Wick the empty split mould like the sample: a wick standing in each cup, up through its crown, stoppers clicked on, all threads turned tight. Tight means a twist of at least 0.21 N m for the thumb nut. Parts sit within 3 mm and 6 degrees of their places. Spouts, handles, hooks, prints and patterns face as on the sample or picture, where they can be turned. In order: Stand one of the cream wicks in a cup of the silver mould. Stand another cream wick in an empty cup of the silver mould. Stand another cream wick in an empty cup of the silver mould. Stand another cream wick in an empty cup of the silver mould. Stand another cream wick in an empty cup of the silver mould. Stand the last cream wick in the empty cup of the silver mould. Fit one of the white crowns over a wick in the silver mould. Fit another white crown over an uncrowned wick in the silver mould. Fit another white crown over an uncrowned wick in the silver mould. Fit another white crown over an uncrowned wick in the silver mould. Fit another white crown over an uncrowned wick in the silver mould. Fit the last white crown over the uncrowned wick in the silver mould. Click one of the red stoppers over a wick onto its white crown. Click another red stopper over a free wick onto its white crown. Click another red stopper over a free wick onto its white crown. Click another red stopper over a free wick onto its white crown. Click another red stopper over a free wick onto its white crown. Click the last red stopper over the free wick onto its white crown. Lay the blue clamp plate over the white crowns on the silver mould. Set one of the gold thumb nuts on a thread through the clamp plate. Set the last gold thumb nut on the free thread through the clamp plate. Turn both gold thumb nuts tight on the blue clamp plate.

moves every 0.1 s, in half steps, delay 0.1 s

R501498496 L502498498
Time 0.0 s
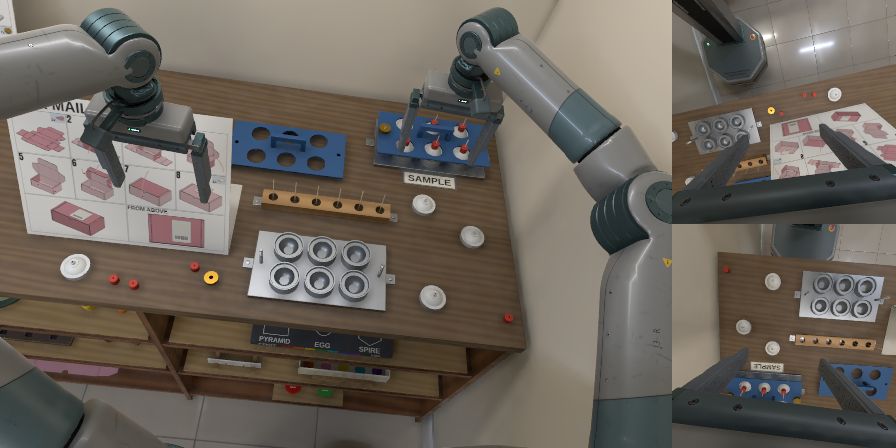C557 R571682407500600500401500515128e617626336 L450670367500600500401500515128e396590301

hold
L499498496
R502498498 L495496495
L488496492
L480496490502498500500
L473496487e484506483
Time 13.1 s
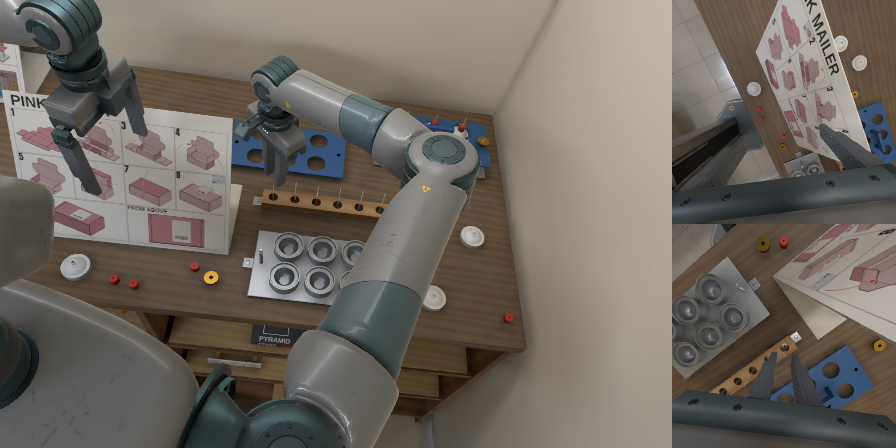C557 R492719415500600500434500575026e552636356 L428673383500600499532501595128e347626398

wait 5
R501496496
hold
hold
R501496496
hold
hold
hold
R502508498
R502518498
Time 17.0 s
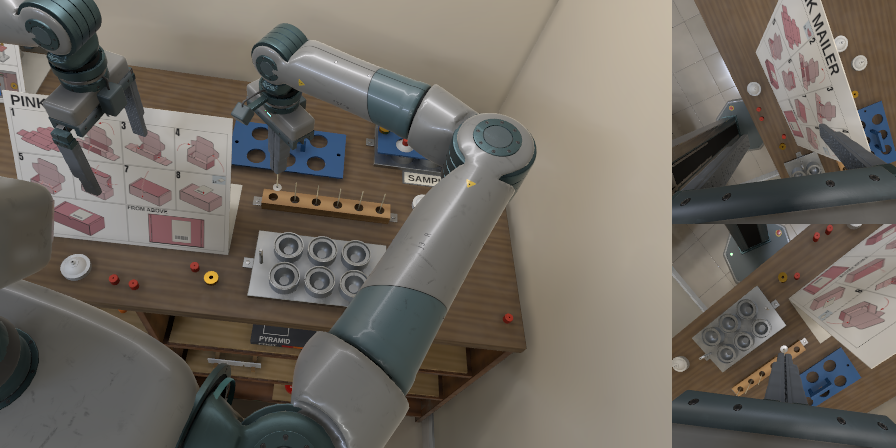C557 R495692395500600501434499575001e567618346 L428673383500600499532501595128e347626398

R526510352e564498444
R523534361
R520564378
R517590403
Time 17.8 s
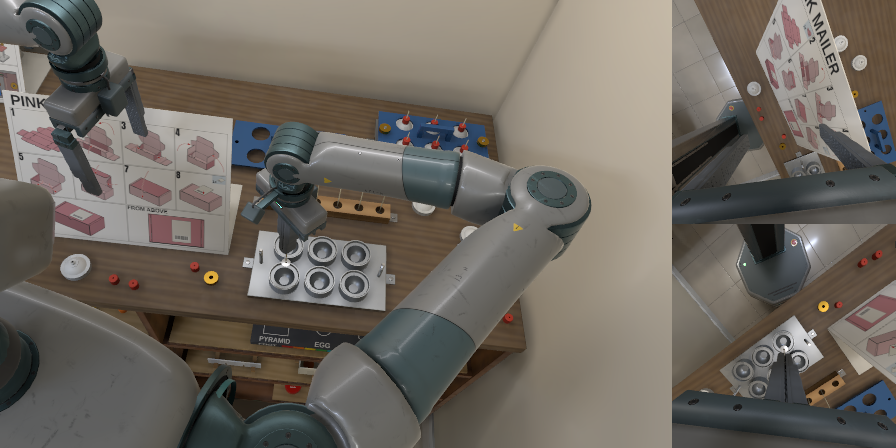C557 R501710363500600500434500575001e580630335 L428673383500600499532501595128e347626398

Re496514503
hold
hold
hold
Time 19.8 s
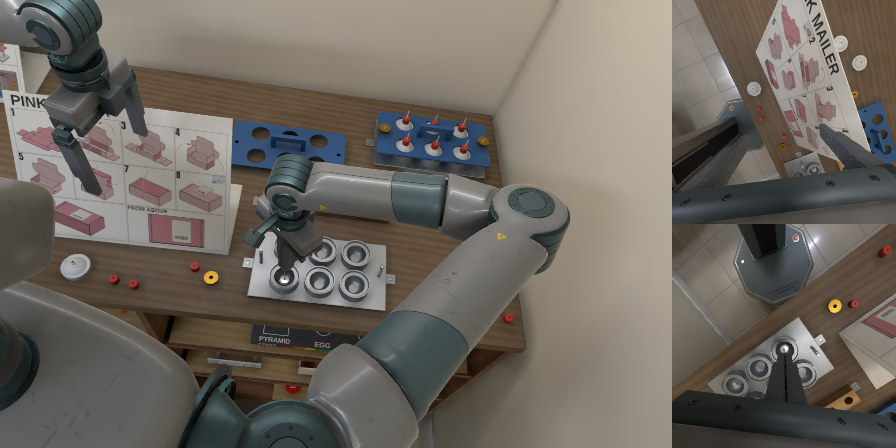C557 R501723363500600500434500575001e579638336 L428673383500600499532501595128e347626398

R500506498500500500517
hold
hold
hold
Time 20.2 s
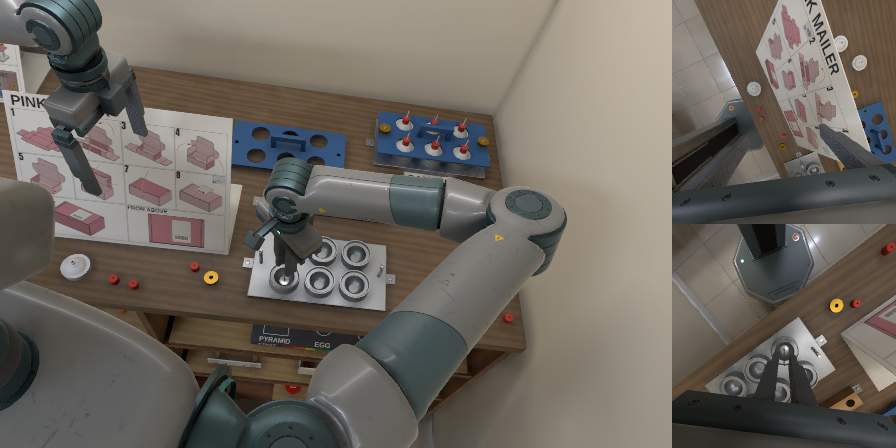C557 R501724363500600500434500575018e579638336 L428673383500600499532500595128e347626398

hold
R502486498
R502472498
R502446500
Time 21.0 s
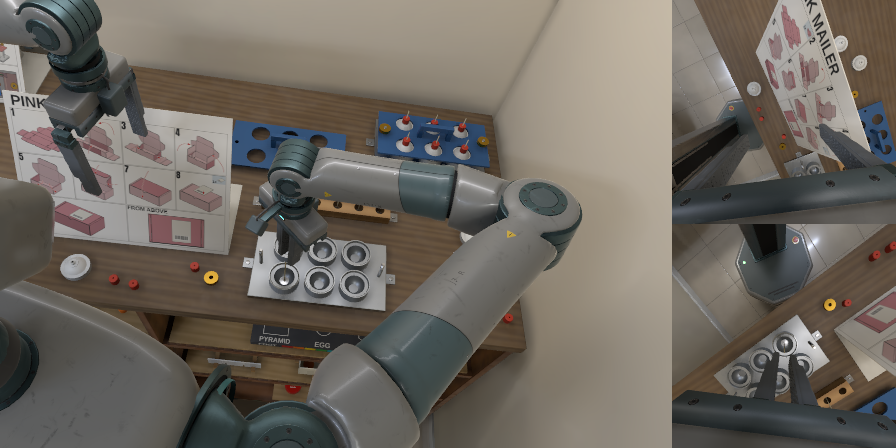C557 R504712366499600499433500574026e582631333 L428673383500600499532500595128e347626398

R591470576492488510500e531482463
R598484582490486510500
R603490586490486510500
R603496586490484510500
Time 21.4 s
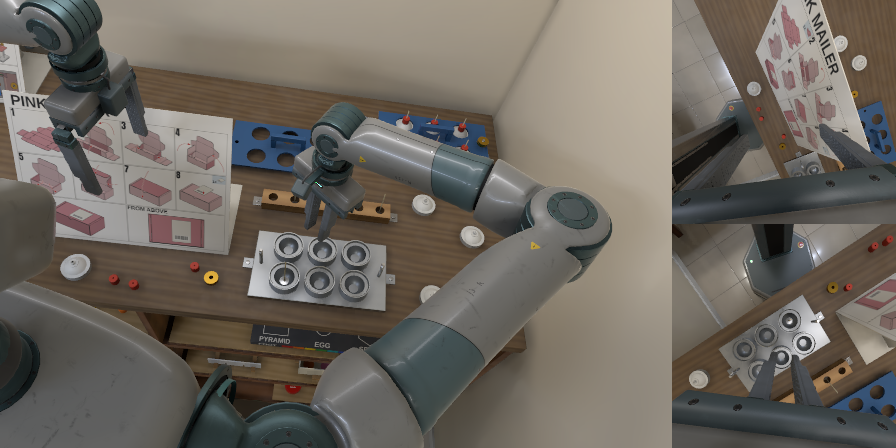C557 R516708377494600494429500570026e585628329 L428673383500600499532500595128e347626398

R603498586492484510500
R603498588492484510500
R605500587491486508500
R605504587489486508500
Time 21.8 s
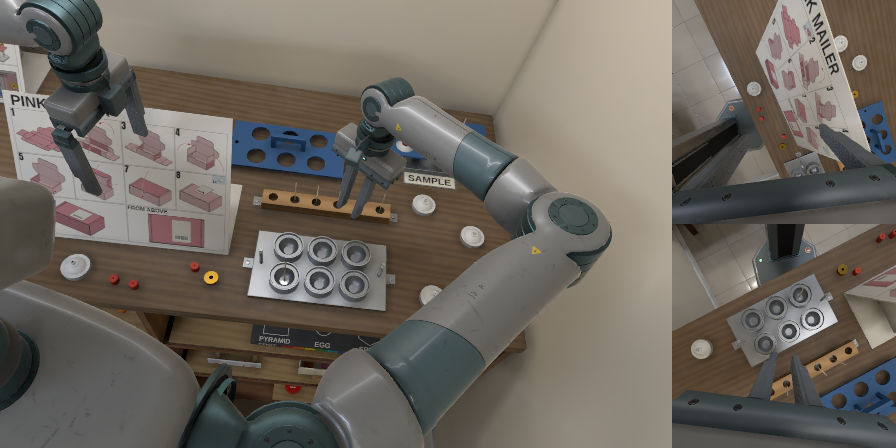C557 R535708393489598487422500563026e585631329 L428673383500600499532500595128e347626398

R600510584489486506500
R590526574491486506500
R576540562493488504500
R551546541496492503500
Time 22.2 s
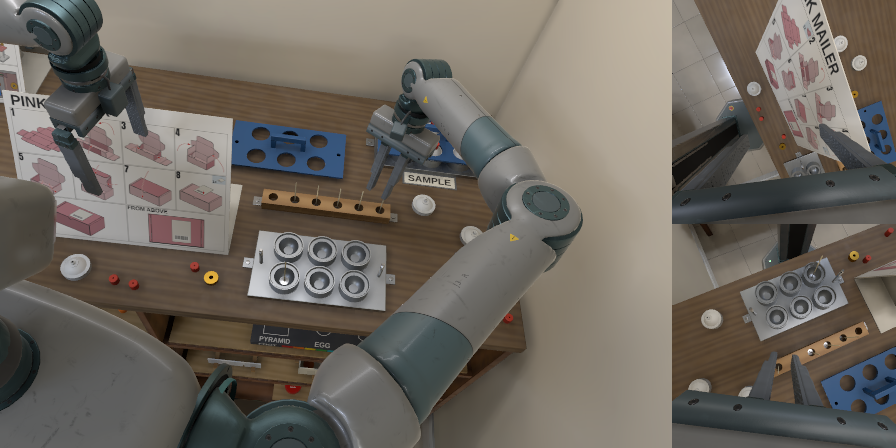C557 R550712406485597480418500557026e578635337 L428673383500600499532500595128e347626398

R529544523
R512528508
R502516502
hold
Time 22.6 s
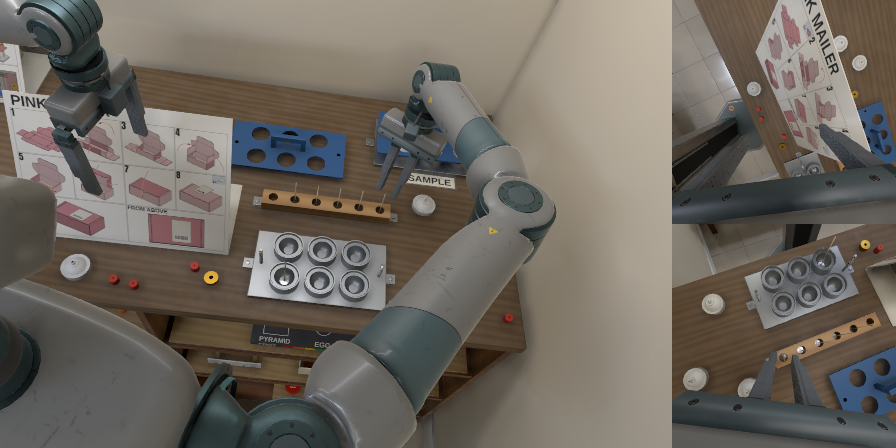C557 R553717409485596478417500556026e575638339 L428673383500600499532500595128e347626398

hold
hold
hold
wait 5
R498506498
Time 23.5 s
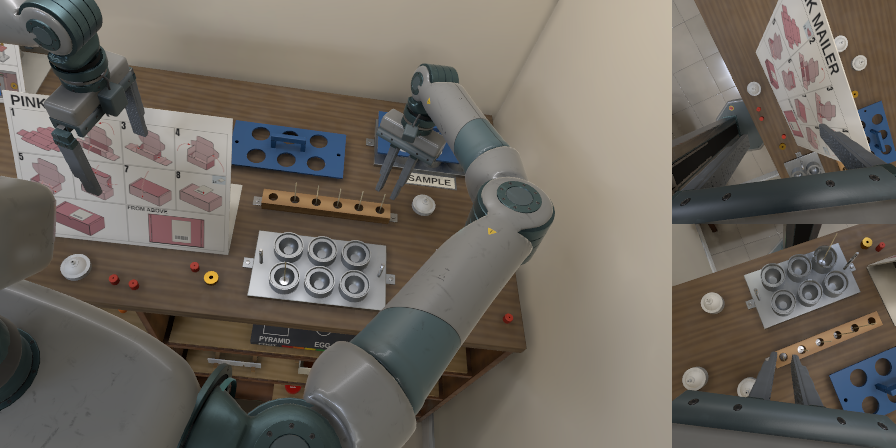C557 R553718409485597479417500556026e575638339 L428673383500600499532501595128e347626398

R498518498
R497530496
R499534496
R499534496
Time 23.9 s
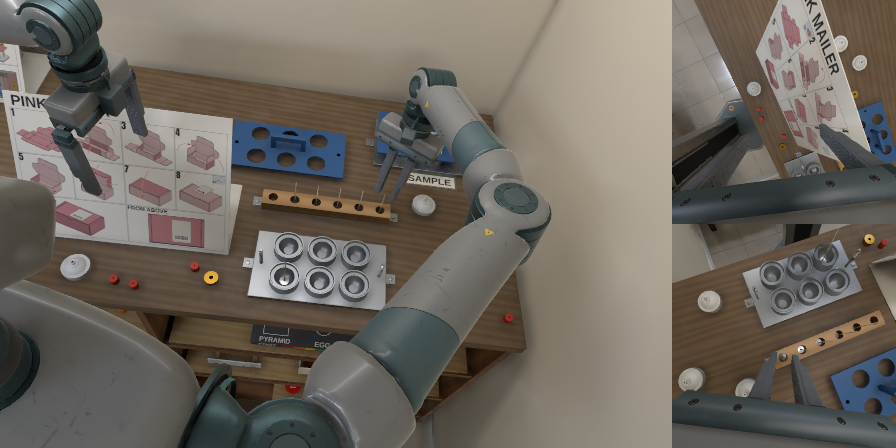C557 R553721409485597479417500556026e575640340 L428673383500600499532500595128e347626398

R499528496
R500518498
R500508498
hold
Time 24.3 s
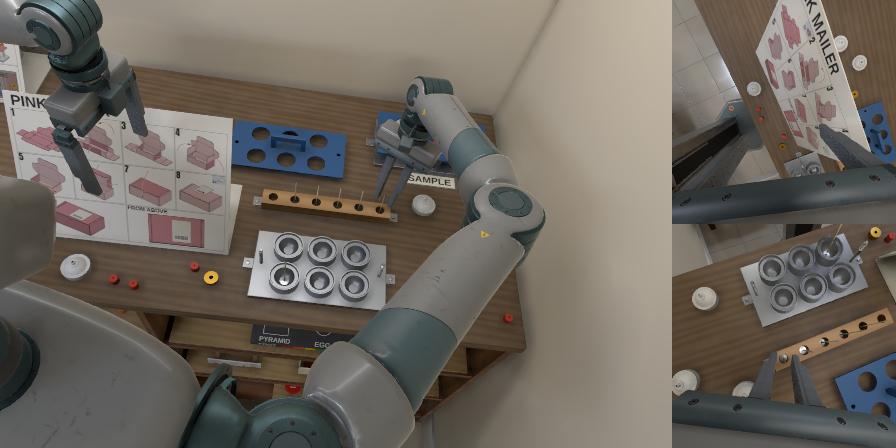C557 R553725409485597479417500556026e574643340 L428673383500600499532501595128e347626398

hold
R499498496500500500474
hold
hold
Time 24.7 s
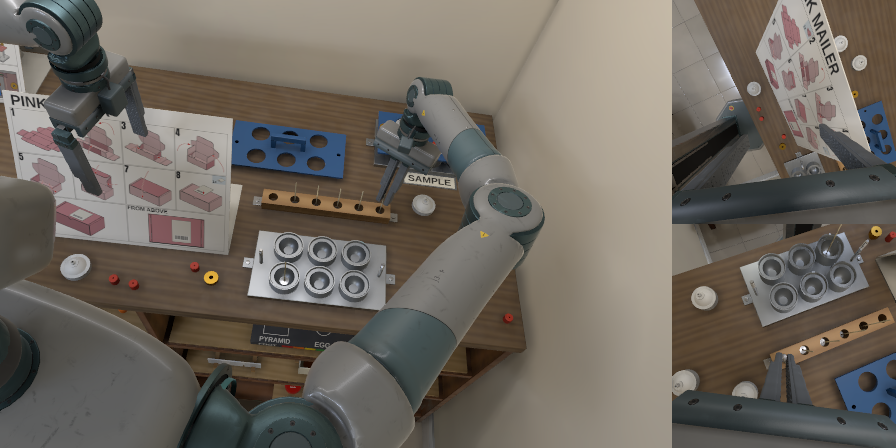C557 R553726409485597479417500556001e574643340 L428673383500600499532500595128e347626398

R500498498
R498490498
R498478498
R497452495e502472502
R498422490e509454496
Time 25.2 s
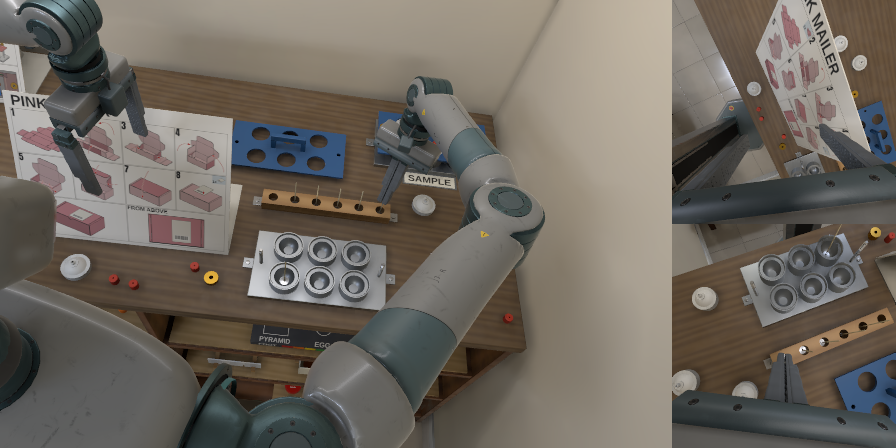C557 R553725409485597479417500556001e574642340 L428673383500600499532501595128e347626398

R492404469
R482402440
R469418408
R463444385
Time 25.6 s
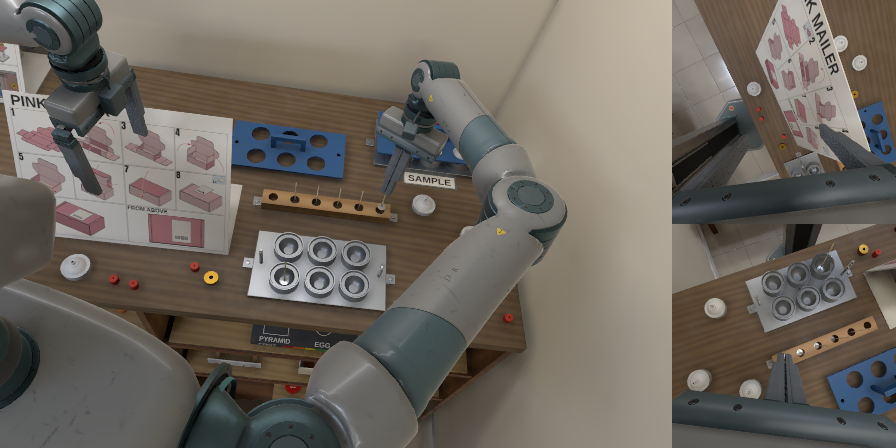C557 R551710404486597479417500556001e581632334 L428673383500600499532501595128e347626398

R457468368
R456486360
R453496356e557496419
R453504356e552500422
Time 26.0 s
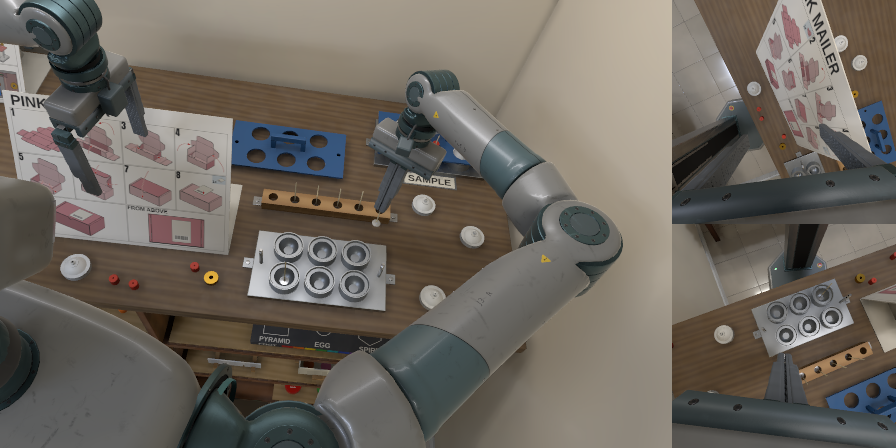C557 R545705384486597480417500556001e592630320 L428673383500600499532501595128e347626398

R455518364e543504430
R460538382
R468550411
R481552445
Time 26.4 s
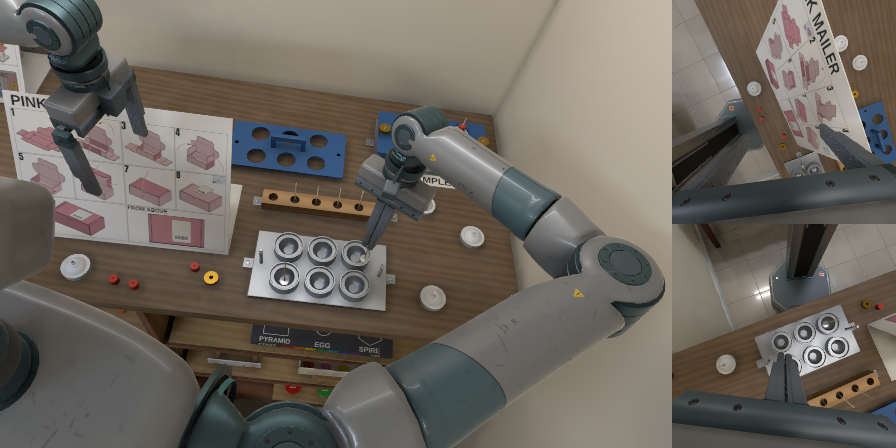C557 R539708364486597480417500556001e598631309 L428673382500600499532501595128e347626398

R488540472
R496524489
R497510495
hold
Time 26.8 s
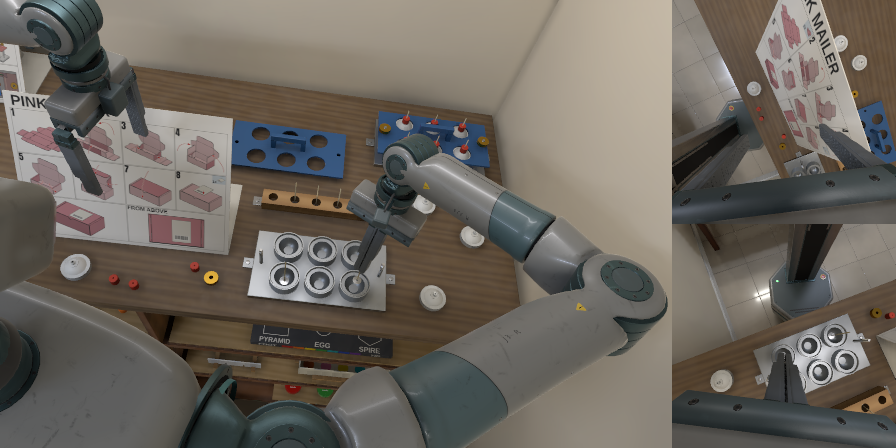C557 R537714360486597479417500556001e599634308 L428673383500600499532501595128e347626398

hold
hold
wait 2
R500510498
R500524498
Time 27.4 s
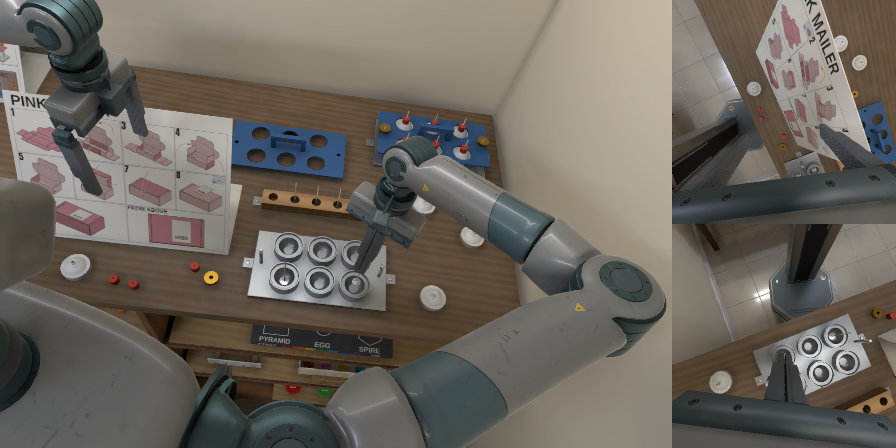C557 R537715359485597479417500556001e599634308 L428673383500600499532500595128e347626398

R500538498
R498542498
R500538498
R498528498
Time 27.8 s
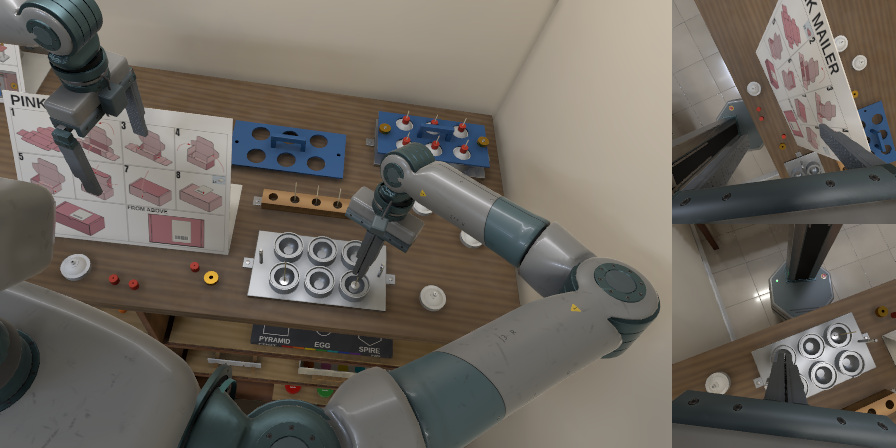C557 R537721359485597478417500556001e598638309 L428673383500600499532500595128e347626398

R500516498
R498506498500500500517
R500502498
hold
